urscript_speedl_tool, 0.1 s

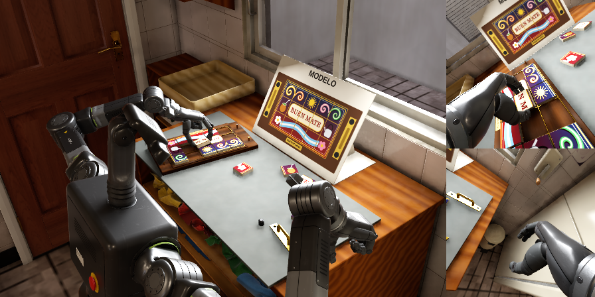R 219 775 751, 0 100 0, 93 0 38, 58, tips 15 10 125, 24 83 125, 7 83 126, -10 40 66, -22 39 60. L -137 880 1416, 20 97 -10, -91 15 -40, 45, tips 15 -18 124, 24 -77 126, 7 -77 126, -10 -43 56, -22 -42 51. Base. Camera 1811, -4 54 84, 100 7 0

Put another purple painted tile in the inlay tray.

speedl(in_tool([0.000, 0.000, 0.000, 0.00, 0.00, 0.00]), a=5) # right
rq_move(100) # right
set_thumb([0.000, 0.000, 0.000]) # right
set_index([0.000, 0.000, 0.000]) # right
set_middle([0.000, 0.000, 0.000]) # right
set_ring([0.000, 0.000, 0.000]) # right
set_little([0.000, 0.000, 0.000]) # right
speedl(in_tool([0.000, 0.000, 0.000, 0.00, 0.00, 0.00]), a=5) # left
rq_move(132) # left
set_thumb([0.000, 0.000, 0.000]) # left
set_index([0.001, -0.009, 0.001]) # left
set_middle([0.000, 0.000, 0.000]) # left
set_ring([0.000, 0.000, 0.000]) # left
set_little([0.000, 0.000, 0.000]) # left
set_base([0.000, 0.000, 0.00])
